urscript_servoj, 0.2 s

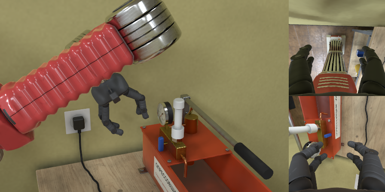R joints 26 126 -36 127 -94 75 113, 272 -603 238, 0 -45 -89, -1 89 -45, 63, tips 18 -43 147, 18 36 147, -18 36 147, -18 -36 147. L joints 113 15 -85 99 -68 97 -3, 398 -16 327, 0 0 -100, 0 -100 0, 126, tips 18 74 147, 18 -74 147, -18 -74 147, -18 74 147. Torso joints 517. Camera -634 -329 726, 86 -30 -40, -33 -94 0
servoj([0.4483, 2.1965, -0.6316, 2.2216, -1.6382, 1.3041, 1.9665]) # right
rq_move(128) # right
set_thumb([0.018, -0.043, 0.147]) # right
set_index([0.018, 0.036, 0.147]) # right
set_middle([-0.018, 0.036, 0.147]) # right
set_ring([-0.018, -0.036, 0.147]) # right
servoj([1.9706, 0.2627, -1.4857, 1.7354, -1.1784, 1.6845, -0.0585]) # left
rq_move(0) # left
set_thumb([0.018, 0.074, 0.147]) # left
set_index([0.018, -0.074, 0.147]) # left
set_middle([-0.018, -0.074, 0.147]) # left
set_ring([-0.018, 0.074, 0.147]) # left
set_torso([0.517])

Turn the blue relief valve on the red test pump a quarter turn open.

servoj([0.4634, 2.2173, -0.7046, 2.2384, -1.7049, 1.2647, 1.9797]) # right
rq_move(140) # right
set_thumb([0.018, -0.038, 0.147]) # right
set_index([0.018, 0.035, 0.147]) # right
set_middle([-0.018, 0.035, 0.147]) # right
set_ring([-0.018, -0.035, 0.147]) # right
